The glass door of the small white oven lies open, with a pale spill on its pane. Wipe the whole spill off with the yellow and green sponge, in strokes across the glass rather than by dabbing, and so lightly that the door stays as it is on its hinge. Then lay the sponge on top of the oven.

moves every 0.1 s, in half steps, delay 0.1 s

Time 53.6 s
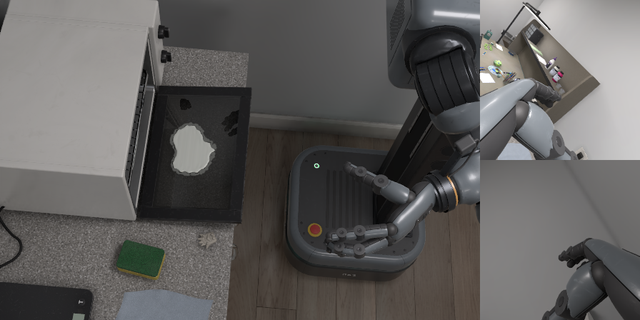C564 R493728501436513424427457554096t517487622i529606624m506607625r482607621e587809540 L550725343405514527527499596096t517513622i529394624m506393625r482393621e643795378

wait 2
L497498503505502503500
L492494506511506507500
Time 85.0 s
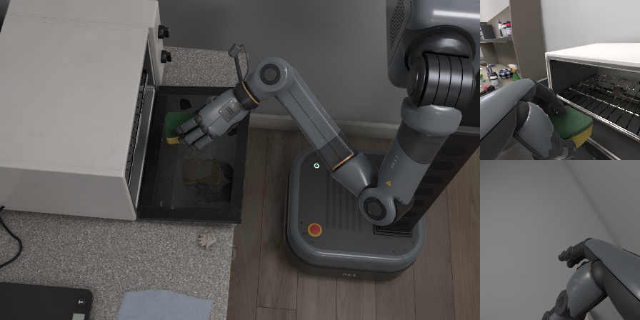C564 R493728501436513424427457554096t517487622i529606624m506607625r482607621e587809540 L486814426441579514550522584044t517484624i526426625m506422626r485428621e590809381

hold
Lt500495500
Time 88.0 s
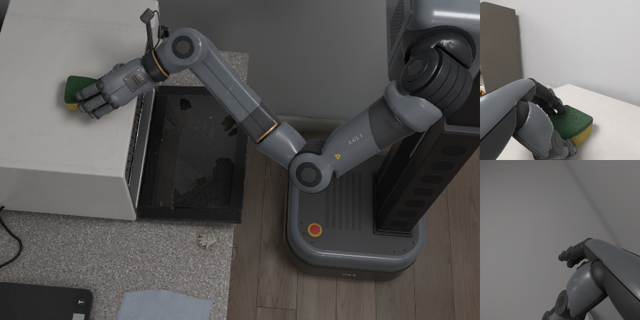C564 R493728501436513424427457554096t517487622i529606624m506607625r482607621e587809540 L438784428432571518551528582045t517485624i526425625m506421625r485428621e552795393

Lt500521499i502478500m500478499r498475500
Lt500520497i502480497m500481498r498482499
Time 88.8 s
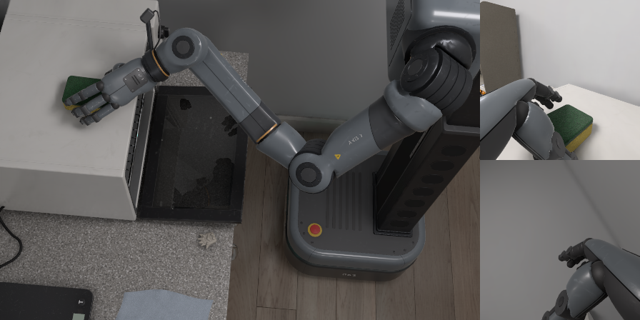C564 R493728501436513424427457554096t517487622i529606624m506607625r482607621e587809540 L439784428432571518551527582096t517512622i529397624m506397624r482397621e552795393

L525436499t500497501
L542434497
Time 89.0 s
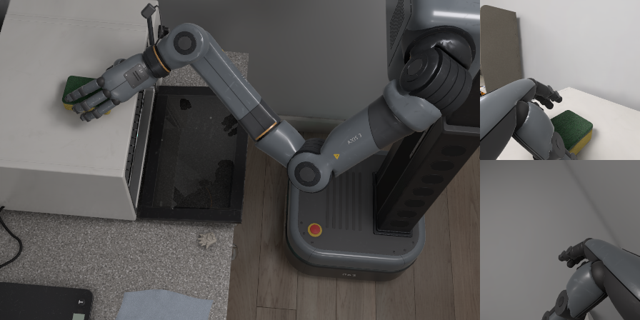C564 R492728501436513424427457554096t517487622i529606624m506607625r482607621e587809540 L440779428432571518551527582096t517512622i529398624m506397624r482397621e551794393

L563440496e505500489
L578450494e512506485
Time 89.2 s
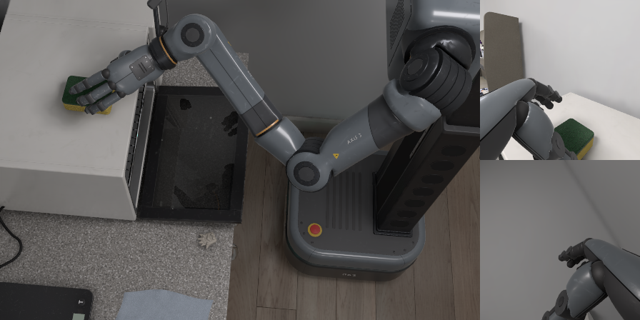C564 R493728501436513424427457554096t517487622i529606624m506607625r482607621e587809540 L444771428432571518551527582096t517510623i529398624m506397624r482397621e550794393

L585456494e518510486
L583460493
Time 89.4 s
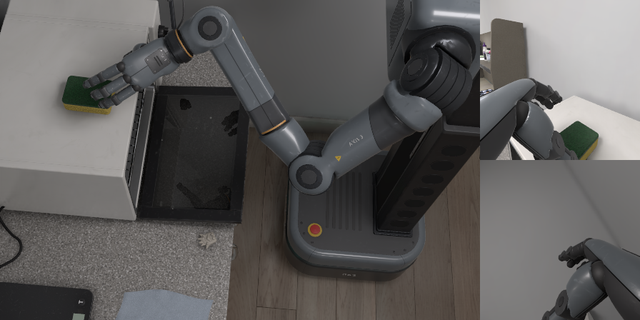C564 R493728501436513424427457554096t517487622i529606624m506607625r482607621e587809540 L453766428432571518551527582096t517510623i529398624m506397624r482397621e552794391

L568470495
L547480496
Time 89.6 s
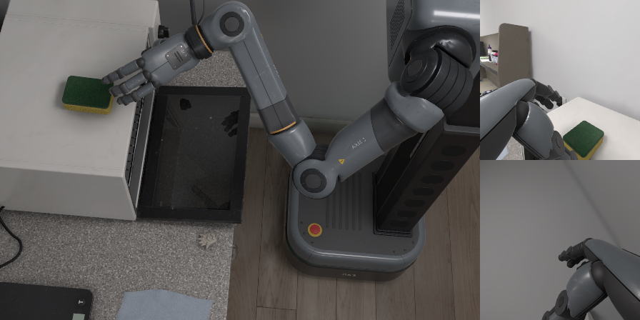C564 R493728501436513424427457554096t517487622i529606624m506607625r482607621e587809540 L462761427432571518551527582096t517510623i529398624m506397624r482397621e554796390

L521490497
L504498499
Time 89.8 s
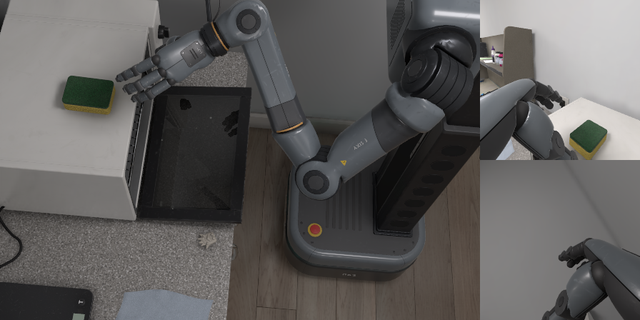C564 R493728501436513424427457554096t517487622i529606624m506607625r482607621e587809540 L468759426432571518551527582096t517510623i529398624m506397624r482397621e555796390

hold
hold
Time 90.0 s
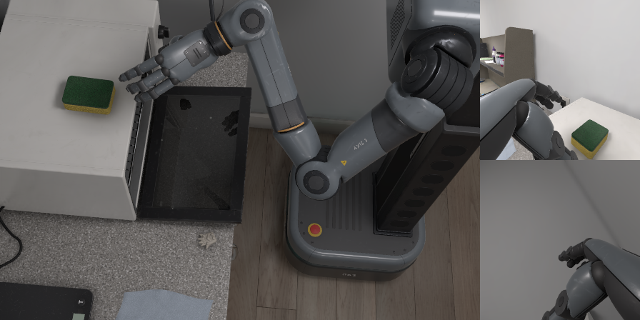C564 R493728501436513424427457554096t517487622i529606624m506607625r482607621e587809540 L468758426432571518551527582096t517510623i529398624m506397624r482397621e555796390

hold
hold
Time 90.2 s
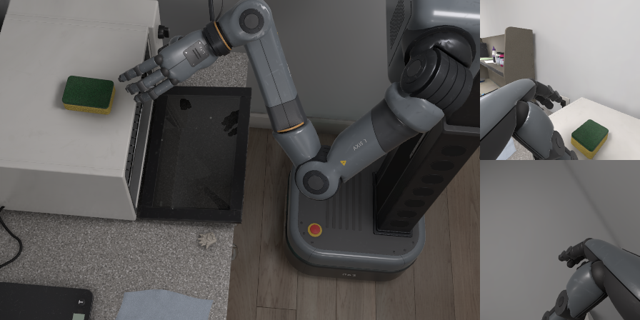C564 R493728501436513424427457554096t517487622i529606624m506607625r482607621e587809540 L468758426432571518551527582096t517510623i529398624m506397624r482397621e555796390

hold
hold
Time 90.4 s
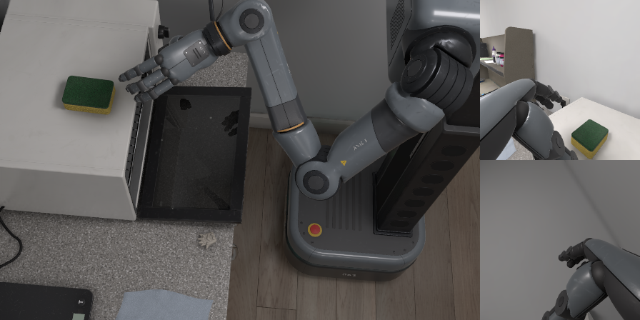C564 R493728501436513424427457554096t517487622i529606624m506607625r482607621e587809540 L468758426432571518551527582096t517510623i529398624m506397624r482397621e555796390

hold
hold
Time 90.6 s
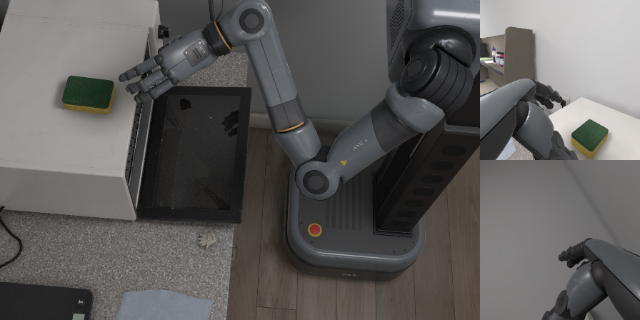C564 R493728501436513424427457554096t517487622i529606624m506607625r482607621e587809540 L468758426432571518551527582096t517510623i529398624m506397624r482397621e555796390

hold
hold
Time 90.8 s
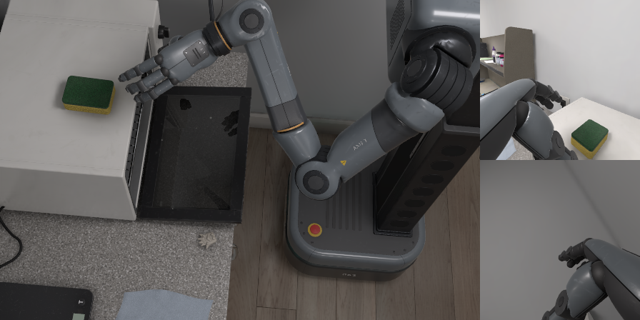C564 R493728501436513424427457554096t517487622i529606624m506607625r482607621e587809540 L468758426432571518551527582096t517510623i529398624m506397624r482397621e555796390

hold
hold
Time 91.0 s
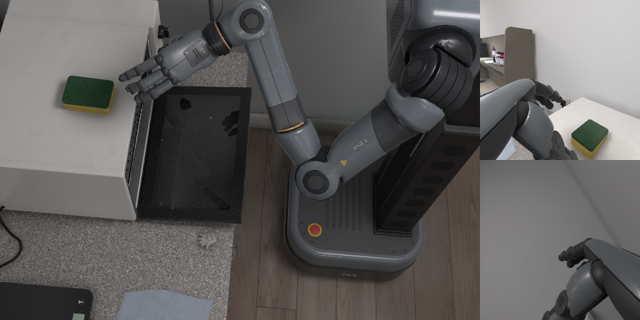C564 R493728501436513424427457554096t517487622i529606624m506607625r482607621e587809540 L468758426432571518551527582096t517510623i529398624m506397624r482397621e555796390

hold
hold
